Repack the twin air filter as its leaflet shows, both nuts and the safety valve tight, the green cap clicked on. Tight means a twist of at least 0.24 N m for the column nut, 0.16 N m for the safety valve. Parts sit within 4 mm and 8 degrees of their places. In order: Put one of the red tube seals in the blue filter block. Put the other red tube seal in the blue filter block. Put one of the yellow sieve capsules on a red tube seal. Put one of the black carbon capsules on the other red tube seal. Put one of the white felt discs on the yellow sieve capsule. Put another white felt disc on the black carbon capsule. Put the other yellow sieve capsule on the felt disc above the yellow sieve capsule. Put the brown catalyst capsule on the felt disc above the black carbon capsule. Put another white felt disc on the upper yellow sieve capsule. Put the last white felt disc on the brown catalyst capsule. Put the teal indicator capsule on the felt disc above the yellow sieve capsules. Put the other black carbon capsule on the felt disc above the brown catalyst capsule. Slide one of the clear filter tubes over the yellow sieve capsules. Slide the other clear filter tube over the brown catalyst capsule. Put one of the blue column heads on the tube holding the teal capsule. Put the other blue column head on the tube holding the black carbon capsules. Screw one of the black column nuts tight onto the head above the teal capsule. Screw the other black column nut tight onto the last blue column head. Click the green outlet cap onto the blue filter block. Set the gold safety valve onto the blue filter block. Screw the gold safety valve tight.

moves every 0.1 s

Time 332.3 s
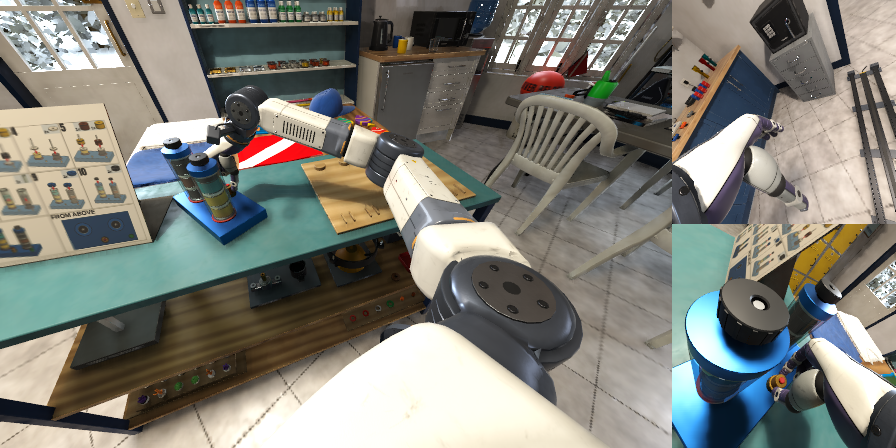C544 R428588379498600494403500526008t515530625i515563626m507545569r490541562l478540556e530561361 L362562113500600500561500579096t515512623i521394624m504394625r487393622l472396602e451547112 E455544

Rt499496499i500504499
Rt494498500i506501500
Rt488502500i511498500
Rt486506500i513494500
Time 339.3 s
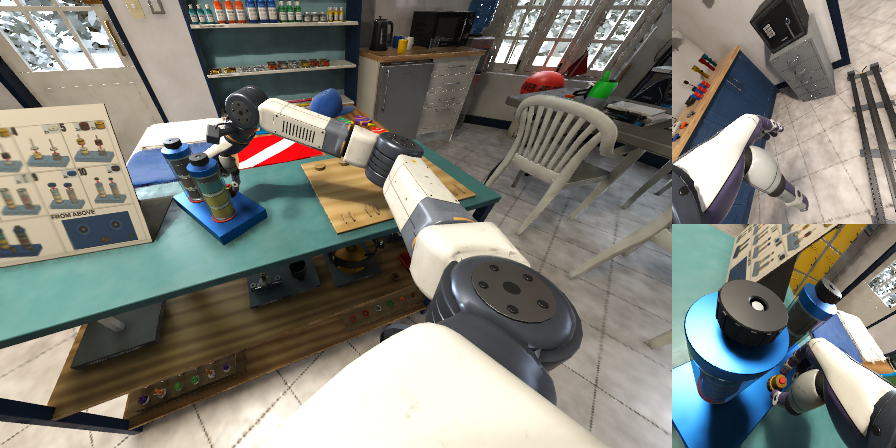C544 R428588379498600492403500526014t515526625i515568626m506543574r490541565l478539559e530561361 L362562113500600500561500579096t515512623i521394624m504394625r487393622l472396602e451547112 E455544

hold
hold
hold
Rt500507500i500494500
hold
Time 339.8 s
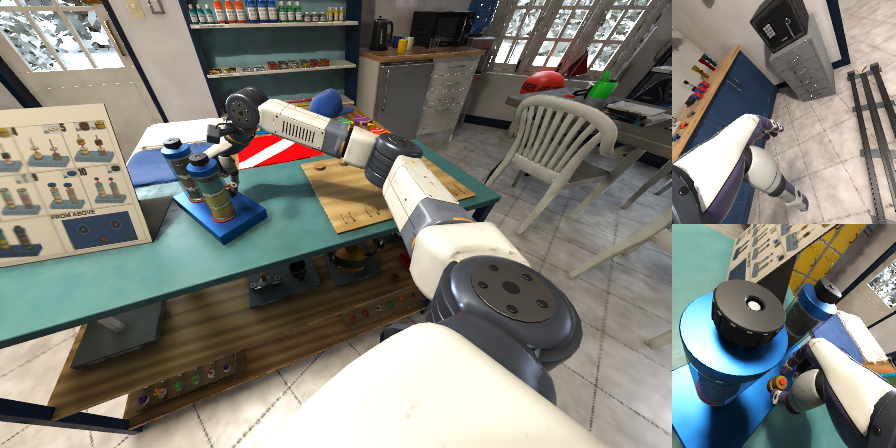C544 R427588379497600491403500526011t515528625i515565626m506543574r490540566l479539560e529561361 L362562113500600500561500579096t515512623i521394624m504394625r487393622l472396602e451547112 E455544

Rt500504500i501494500
Rt500501499i501494500
Rt500512497i501491498l500500499
Rt502523493i503482493m500500497r500500497l500500498
Rt503532487i505474487l500500497
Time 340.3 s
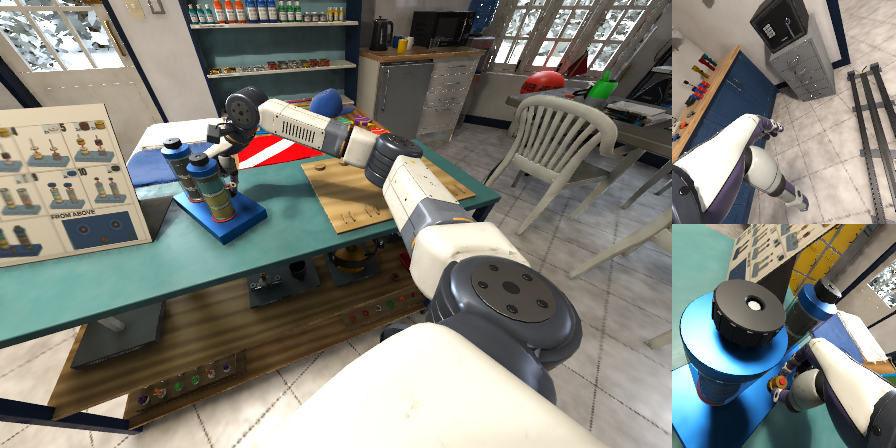C544 R427588379498600491403500526007t515530625i516561626m506544572r490540564l479539558e529561361 L362562113500600500561500579096t515512623i521394624m504394625r487393622l472396602e451547112 E455544

Rt504532487i505473487m500500497r500500497
Rt503531487m500500497r500500497l501501497
Rm500500497
Rm500500497r500500497l501501498
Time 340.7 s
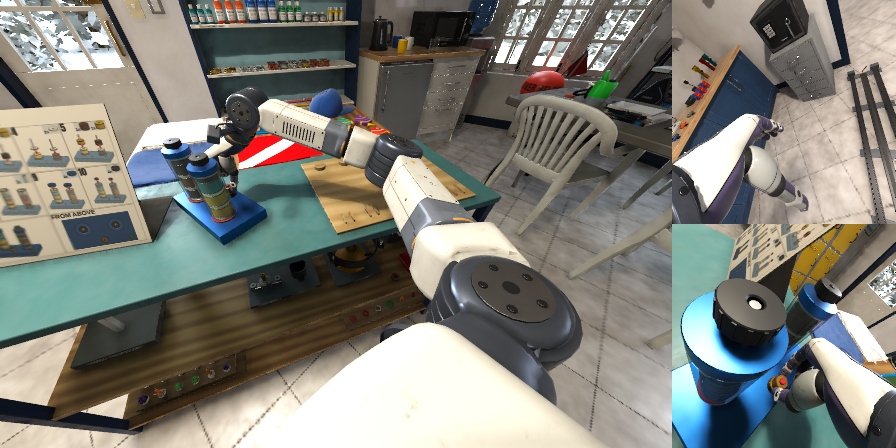C544 R427588379498600491403500526006t515531625i515561625m506544569r491540561l479540555e529561361 L362562113500600500561500579096t515512623i521394624m504394625r487393622l472396602e451547112 E455544

Rm500500497r500500497l500500498
R500500500500501500500
R500500500500505500500m500500497r499501498l500500498
R500500500500509500500e502495501
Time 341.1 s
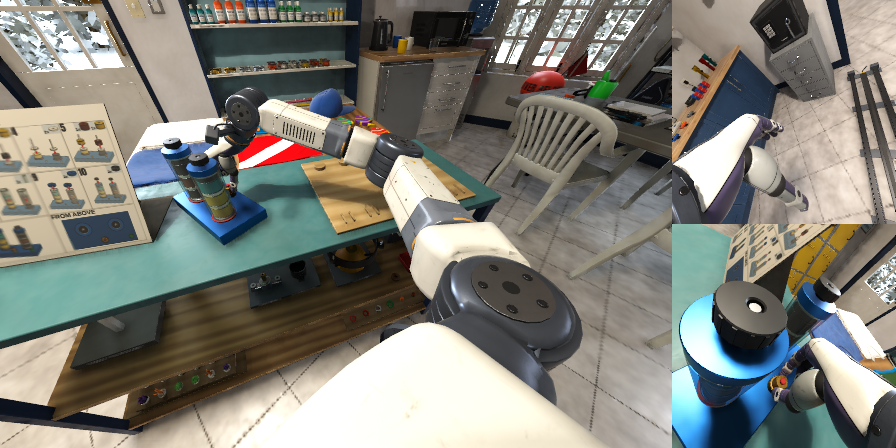C544 R427588379497600491405500530006t514531625i515561625m507544565r490541558l479540552e530561361 L362562113500600500561500579096t515512623i521394624m504394625r487393622l472396602e451547112 E455544

R500500500500511500500m500500497r500501498l500501499
R500500500500511500500
R500500501500512500500
R500500501500512500500t508531488i505474488m500501499r499502499l500501499
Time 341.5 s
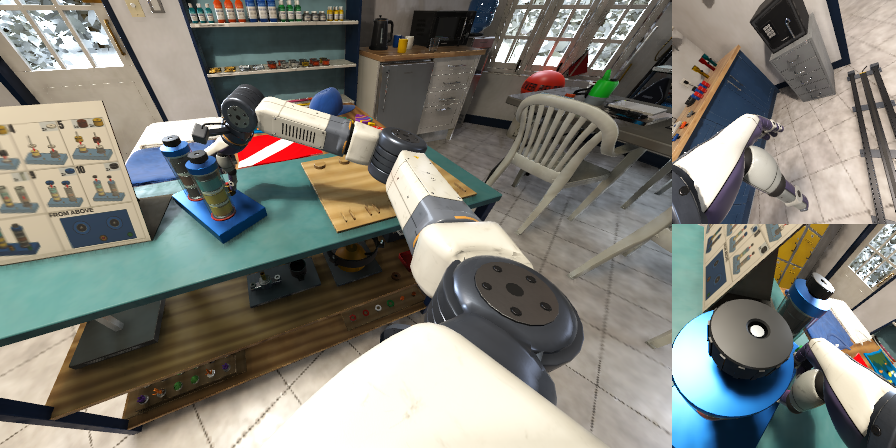C544 R427587379496600492410500543006t512531624i515561625m507544563r490541556l479541552e531558361 L362561113500600500561500579096t515512623i521394624m504394625r487393622l472396602e451547113 E455544

R500500501500511500500
R500500501500511500500
R500500501500511500500
R500500501500511500500t511531488
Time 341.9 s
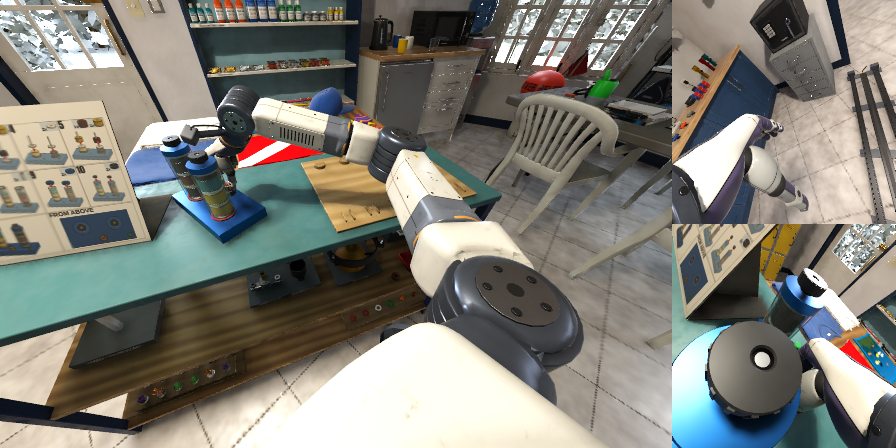C544 R427587379494600492418500558006t510531624i517560625m507545562r490543556l478542551e531558362 L362561113500600500561500579096t515512623i521394624m504394625r487393622l472396602e451547113 E455544

R500500502500508500500
R501500502501505500500t513531488
R501500502501504500500
R501500502500504499500t515531487
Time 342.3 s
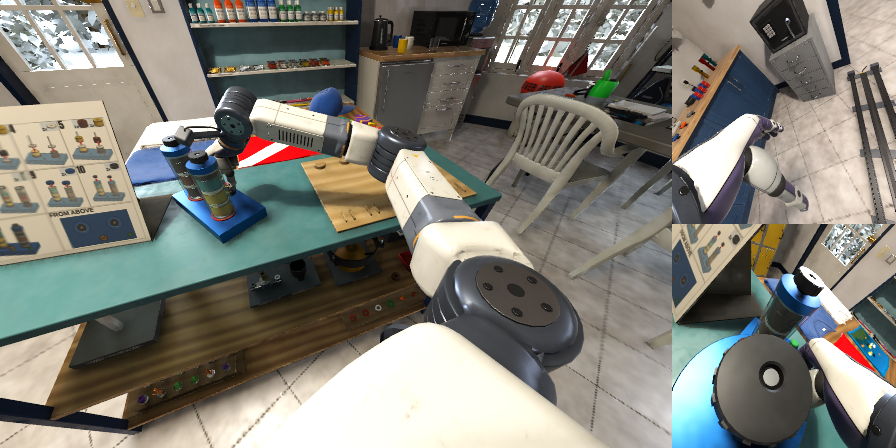C544 R427587379494600493423500563006t510531624i517560625m507545562r490543556l478542551e530557362 L362561113500600500561500579096t515512623i521394624m504394625r487393622l472396602e451547113 E455544

R501500502500504499500
R501500502500505500500
R501500502500505500500
R501500502500504500500
